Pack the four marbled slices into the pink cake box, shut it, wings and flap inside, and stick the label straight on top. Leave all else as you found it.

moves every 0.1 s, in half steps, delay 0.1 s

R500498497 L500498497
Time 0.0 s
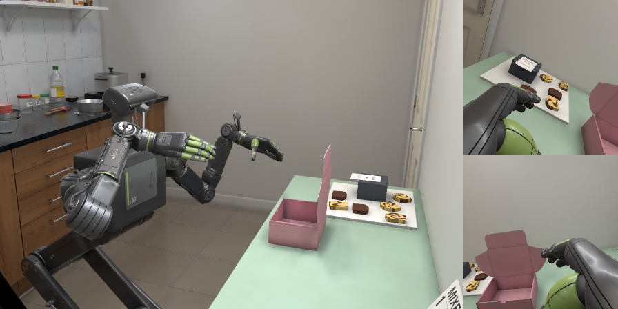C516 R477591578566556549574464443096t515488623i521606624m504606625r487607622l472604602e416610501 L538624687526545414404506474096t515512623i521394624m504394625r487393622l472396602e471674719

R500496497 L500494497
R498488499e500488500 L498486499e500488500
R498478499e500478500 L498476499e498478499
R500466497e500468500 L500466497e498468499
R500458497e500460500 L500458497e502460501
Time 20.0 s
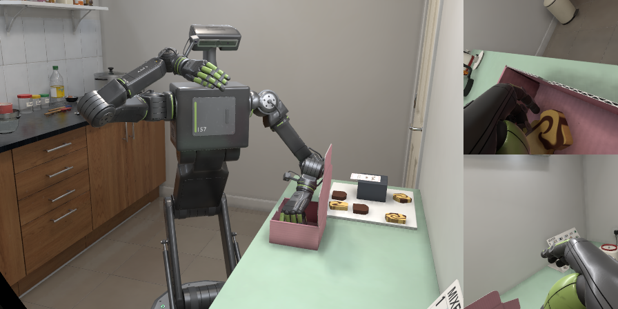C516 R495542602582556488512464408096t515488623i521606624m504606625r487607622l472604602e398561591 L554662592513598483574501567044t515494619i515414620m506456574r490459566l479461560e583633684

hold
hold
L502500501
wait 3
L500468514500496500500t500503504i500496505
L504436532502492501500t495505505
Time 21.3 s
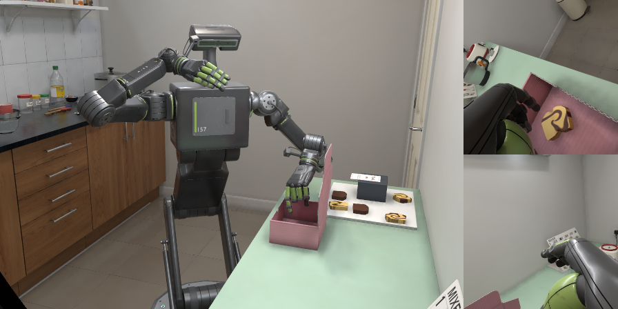C516 R495542602582556488512464408096t515488623i521606624m504606625r487607622l472604602e398561591 L560641606514598485566502575052t514499624i515407625m506456574r490459566l479461560e591626694

L544440597503484502500e519462592
L547450600503484502500e495482594
L552458600502482501500e470502591
L563468598502480501500e452518581
L575478592502480501500
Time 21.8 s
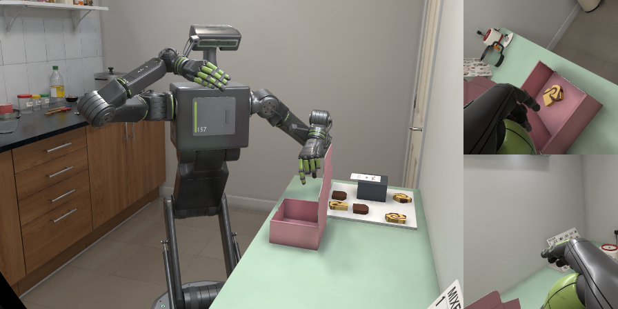C516 R495542602582556488512464408096t515488623i521606624m504606625r487607622l472604602e398562591 L573626633514598488553503585052t515499625i515407625m506456574r490459566l479461560e592620719

L590490581503480502500
L602500567503480502500
L611506551502480501500
L617510539503480500500
L620514531503482500500
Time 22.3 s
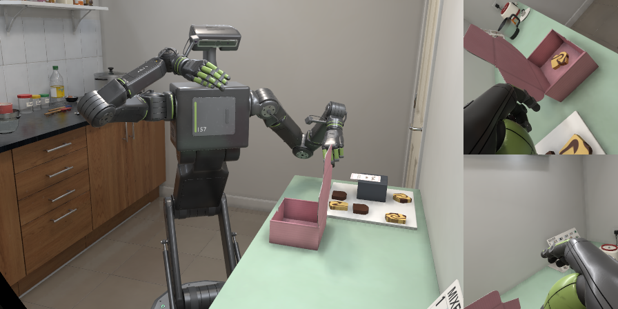C516 R495542602582556488512464408096t515488623i521606624m504606625r487607622l472604602e398562591 L597624654514599491536503593052t515499625i515407625m506456574r490459566l479461560e580624731

L623514523502482501500
L624516519502480501500
L622518518500480500500
L622520518500482500500
L621522519501482498500
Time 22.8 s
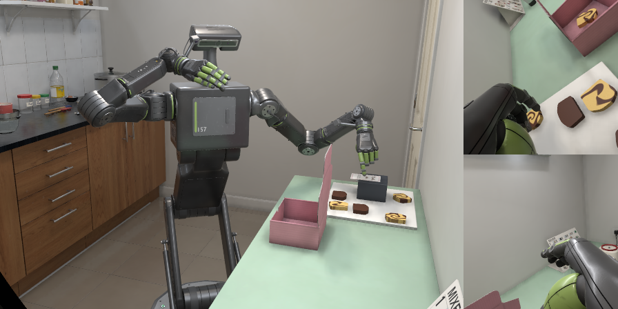C516 R495542602582556488512464408096t515488623i521606624m504606625r487607622l472604602e398562591 L630628661513599495519503598052t515499625i515407625m506456574r490459566l479461560e586620730

L618528524501478498500
L612536528500478500500
L606548533500478500500
L596556534501478498500
L574556530503480500500
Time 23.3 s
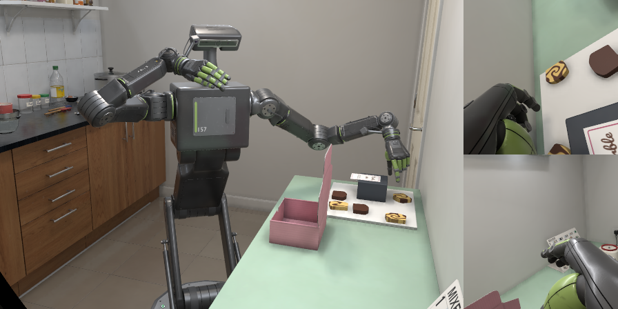C516 R495542602582556488512464408096t515488623i521606624m504606625r487607622l472604602e398562591 L661638668512599498501502600052t515499625i515407625m506456574r490459566l479461560e595612724

L551550524503484500500
L527530514501490498500
hold
hold
hold
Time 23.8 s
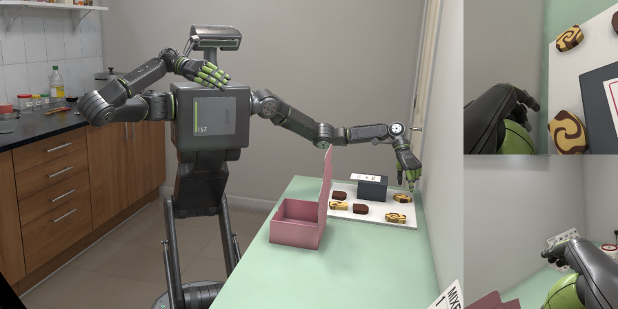C516 R495542602582556488512464408096t515488623i521606624m504606625r487607622l472604602e398562591 L674648673512599500489501599052t515499625i515407625m506456574r490459566l479461560e599609720

L488518499
L480538498500502500500
L481544499
L488538499
L496528499
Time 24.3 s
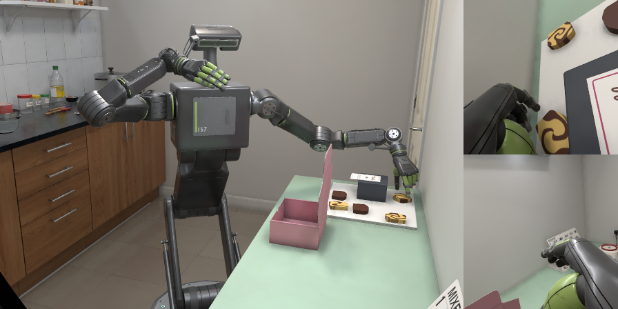C516 R495542602582556488512464408096t515488623i521606624m504606625r487607622l472604602e398562591 L671655673512599500490501599052t515499625i515407625m506456574r490459566l479461560e596613720

L497516500
L497506500
hold
hold
L500494500
L500492500t500497499i500505497
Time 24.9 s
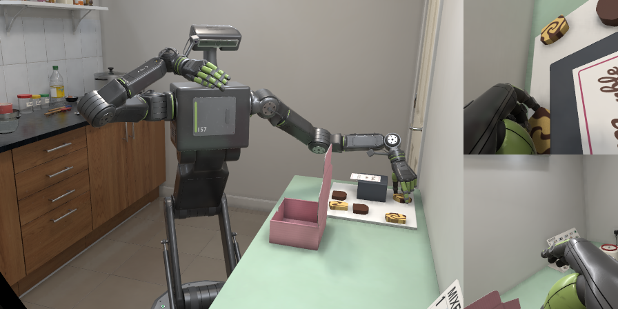C516 R495542602582556488512464408096t515488623i521606624m504606625r487607622l472604602e398562591 L670659673512599500490501599052t515499625i515407625m506456574r490459566l479461560e595615720

Lt500496498i500506495
Lt500496496
L497496500t500496499i500502501
Lt500494500i500505501m500500497r500500498l500499498
L497500500t500499498i501500500m501500500r500500501l500499500
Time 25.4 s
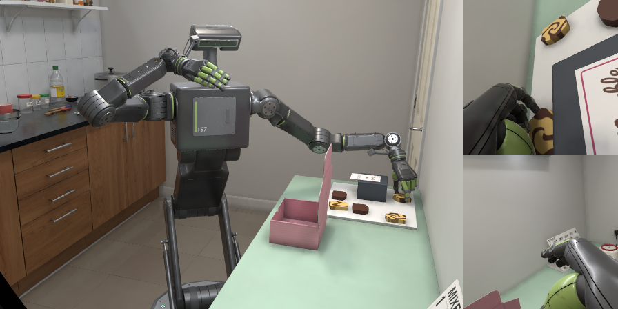C516 R495542602582556488512464408096t515488623i521606624m504606625r487607622l472604602e398562591 L671659673512599500490501599044t515494622i515413621m506456574r490459566l479461560e595615720

L497502500t500499502i500503499m500500499r500501500l500500499
L498502499t500497502i500504499m500500497r500500497l500500498
L498502499t500495500i500506498r500500497
Lm500500497r500500497l501500497
L497500498m500500497r500500497l501499498
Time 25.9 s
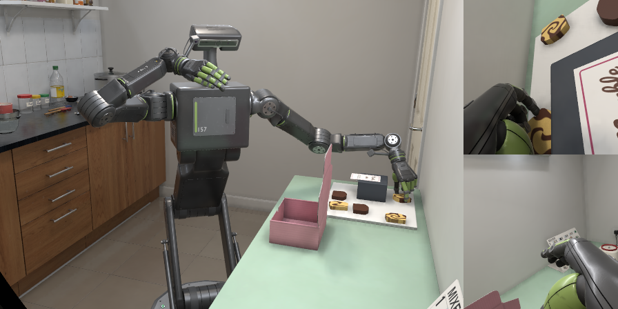C516 R495542602582556488512464408096t515488623i521606624m504606625r487607622l472604602e398562591 L671659673512599500490501599037t515490623i515419620m506456570r490460563l479461557e595615719

L491494481m500500497l500499498
L485490462m500500497r500500497l500500498
L485492452498496499500m500500497r500499498l500500498
L483496451500492500500m500499498l500499498
L483496451500486500500r499499499
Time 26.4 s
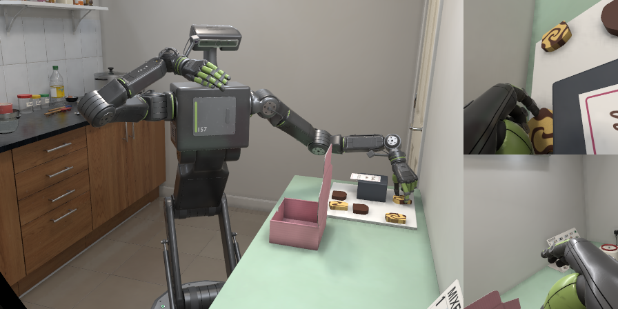C516 R495542602582556488512464408096t515488623i521606624m504606625r487607622l472604602e398562591 L668659666512599500489501599035t515488622i515420619m506456566r490460559l479460554e595617718

L483498451500478500500r499499499
L484498454500472500500
L486496461498470499500r500499499
L487498466498468499500
L488498472500466500500e491510496
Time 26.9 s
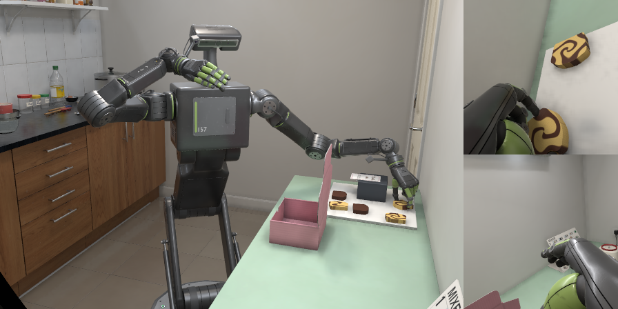C516 R495542602582556488512464408096t515488623i521606624m504606625r487607622l472604602e398562591 L665659653512599503468501595035t515488622i515420619m506455565r490458558l478459552e592621715

L490498476500466500500
L492496480498468499500
L494496481497470500500
L494496484499474502500t499499500i501500500
L496496492500486500500t500503501i500497502m500501502r500501502l501500501
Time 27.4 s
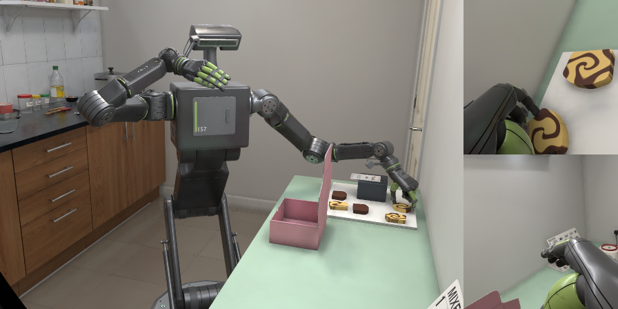C516 R495542602582556488512464408096t515488623i521606624m504606625r487607622l472604602e398561591 L663659646511599506440502580035t515488622i515420619m506455565r490458557l478459552e590624713

Lt500508502i499491505m500501506r500501504l501502503
Lt500511502i499489505m500501508r500503505l501502506
Li500491503m500500506r500501506
Lm500500504l500500503
Lr500500502l500500502
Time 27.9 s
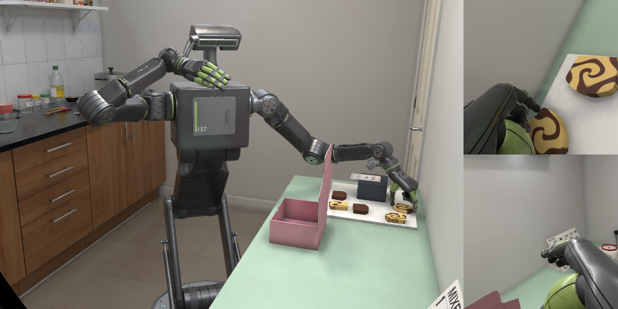C516 R495542602582556488512464408096t515488623i521606624m504606625r487607622l472604602e398561591 L663659645510599507435501576052t515499624i515407625m506457573r490460564l479461558e589625711

Lr500500501
Lr500500501
hold
hold
L497496500
L497494500
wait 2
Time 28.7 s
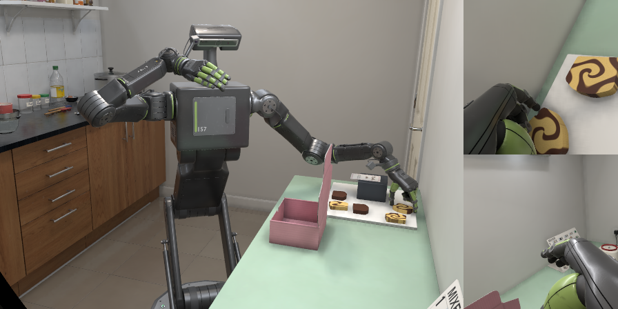C516 R495542602582556488512464408096t515488623i521606624m504606625r487607622l472604602e398561591 L663658645510599507435501576053t515500624i515406625m506457574r490460566l479461560e589625711

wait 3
L497492500500512497500
L496486502501526496500
L496482502500536493500
L496482502500542493500t501497500i500505498
L496480502500546493500t500494496i500506497
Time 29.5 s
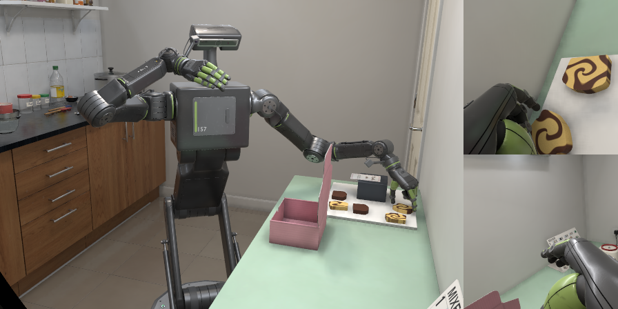C516 R495542602582556488512464408096t515488623i521606624m504606625r487607622l472604602e398561591 L662656645515599504453503588053t515500624i515407625m506457574r490460566l479461560e591622715

L498478503499546492500t500494495i500507493
L498480503499546492500t500495493i500505492
L498480503499546492500t500497494
L496480502500546493500t500496498i500501500m500500499
L496480502500546493500t499495499i500503501r500500499l500500499
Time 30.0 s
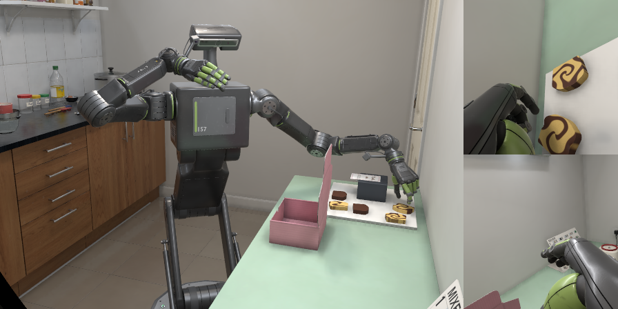C516 R495542602582556488512464408096t515488623i521606624m504606625r487607622l472604602e398561591 L662651645523597495496506600039t515491616i515417616m506457574r490460566l479461560e596616716

L498480503500548490500t500497500i500502501
L498480503500546490500t500502502i500498502
L500484503500546493500t501505503i500495503m500500501r500500501l500500501
L502490501500546493500t500505502i500496502
L501498498500546493500
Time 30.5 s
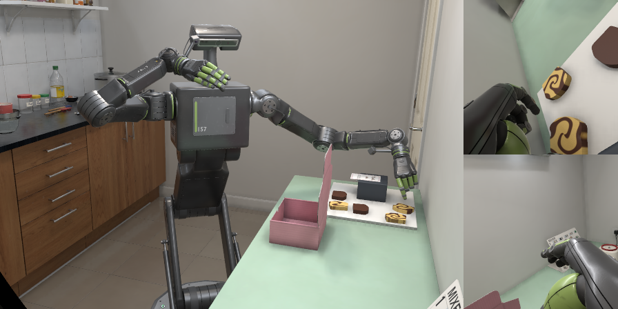C516 R495542602582556488512464408096t515488623i521606624m504606625r487607622l472604602e398561591 L662647645525596485536505593039t515490618i515415619m506457574r490460565l478461559e600611712

L502506497501544491500
L504506498500538493500
L504506498499530494500
L500502500500516497500
L497498500501506498500
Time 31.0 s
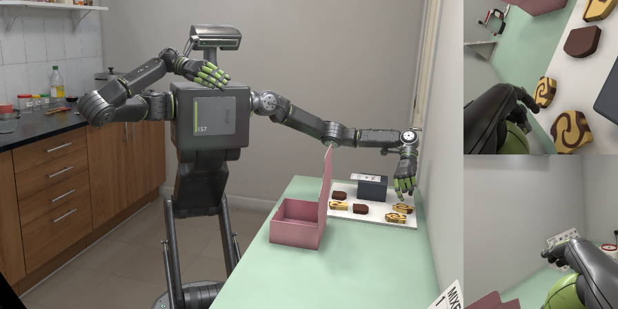C516 R495542602582556488512464408096t515488623i521606624m504606625r487607622l472604602e398561591 L664649644524594476568502573043t515493619i515414620m506457574r490460566l478461560e605604703

hold
hold
hold
hold
L492518504500502500500
L487540508500506500500
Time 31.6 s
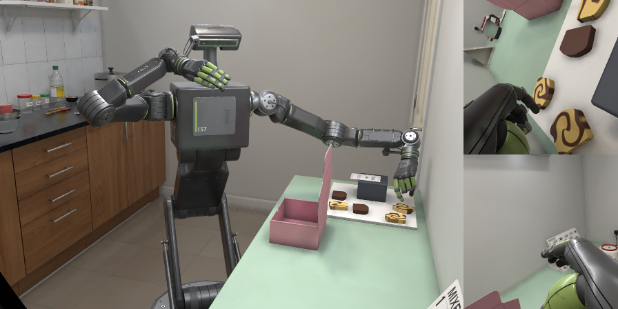C516 R495542602582556488512464408096t515488623i521606624m504606625r487607622l472604602e398562591 L664649644524594475570501571043t515493619i515414620m506457574r490460566l478461560e606603702

L488546506
L493538503498502499500
L496528502
L499514502
L499504502
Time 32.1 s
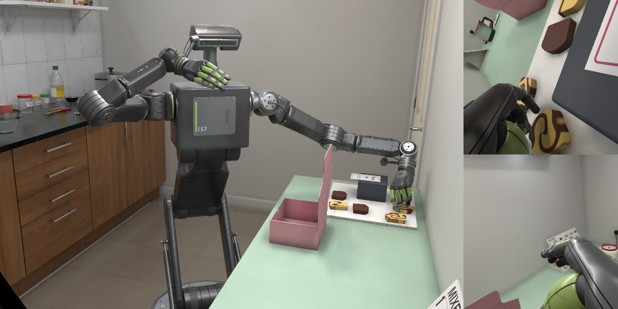C516 R495542602582557488512464408096t515488623i521606624m504606625r487607622l472604602e398562591 L662660644523594474572501569043t515493619i515414620m506457574r490460566l478461560e604607700

hold
hold
hold
L497496500t501500501
L496492502t501498498i500504494
L499494502t501495492i500505492
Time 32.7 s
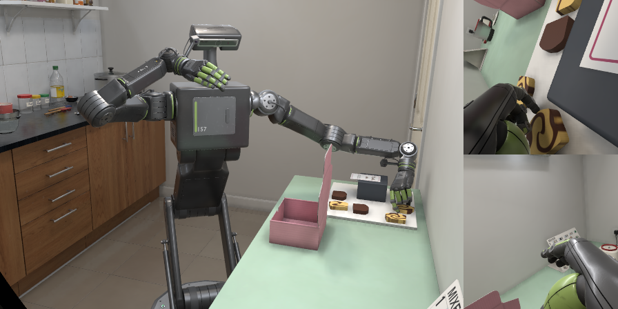C516 R495542602582557488512464408096t515488623i521606624m504606625r487607622l472604602e398561591 L662660645523594474572501569041t515492619i515415618m506457574r490460566l478461560e604607700

L500498500i500504492
L498502499t500497497i500501500
L498506499t500496500i501504499m500500499r500500499l501500499
L500506500t500499498i500500499m500499500r500499500l501500500
L499504502t500499500i500501500
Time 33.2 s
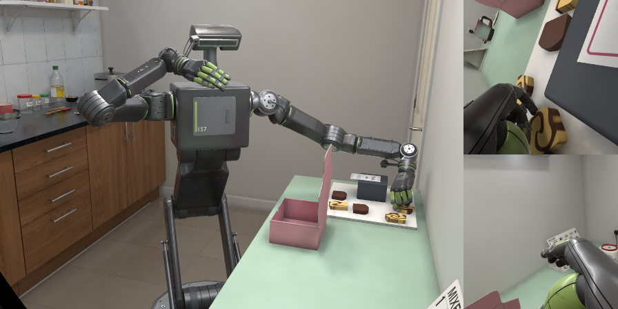C516 R495542602582556488512464408096t515488623i521606624m504606625r487607622l472604602e398562591 L662662644523594474572501569032t515486612i516421612m506457574r490460566l479461560e604607699

L497504500t500496499i500503499m500500498r500500498l500500498
L497502500t500494499i500506498m500500497r500500497
Li501505498m500500497r500500497l501500497
Lt500498499i500502499m500500497r500500497l501499497
Lt501500500i500499500m500500497r500500497
Lt501502500i500498500m500500497r500500497l500500498
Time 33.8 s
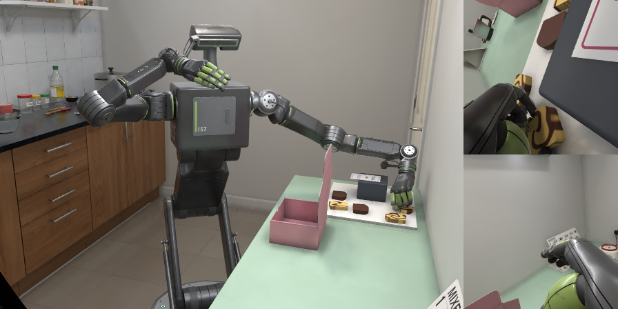C516 R495542602582556488512464408096t515488623i521606624m504606625r487607622l472604602e398562591 L662663644523594474572501569027t515482610i516425610m506456571r490460562l479461556e604607698

Li500498500m500500497r500499498l500499499
Lt500502500m500500499r500499500
L497498500t500499499i500501499m500500501l500500501
L499500502t500496499i500504499m500500499r499499499l500500499
L500502500m500500497r499499498l500500498
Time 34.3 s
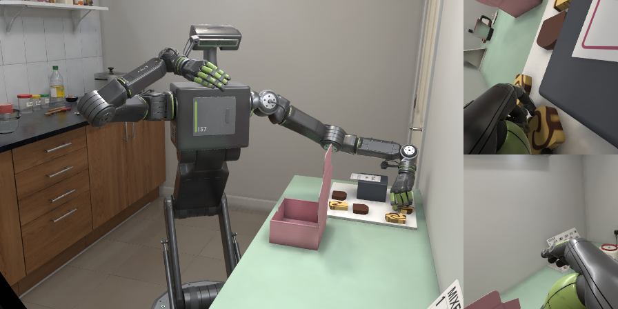C516 R495542602582556488512464408096t515488623i521606624m504606625r487607622l472604602e398561591 L663663644523594474572501569029t515483609i516423609m506456568r490458560l479460555e604607698

Li501503499r500499497
L497502500i500502499m500499497l500499498
L497502500t501495497i501504497r500499498
hold
Lt502495497i501505498l500500499
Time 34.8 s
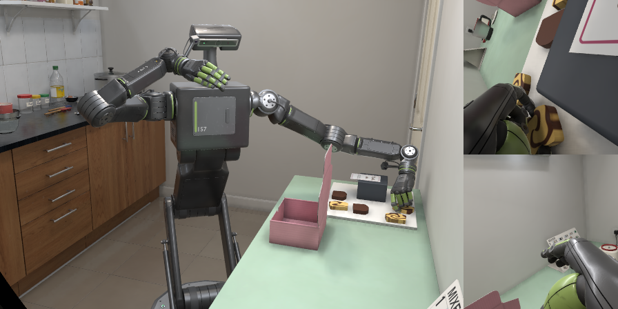C516 R495542602582556488512464408096t515488623i521606624m504606625r487607622l472604602e398561591 L663663644523594474572501569023t515479607i517427607m506455563r490457557l478458552e604607697

Lt501499499i500502500
Li500500501m500501502r500501501l501500501
Lt500499501i500501501m500501503r500501502l501501502
Lt500499500m500501504r500501503l501501503
Li500501500m500500504r500501503l500501503
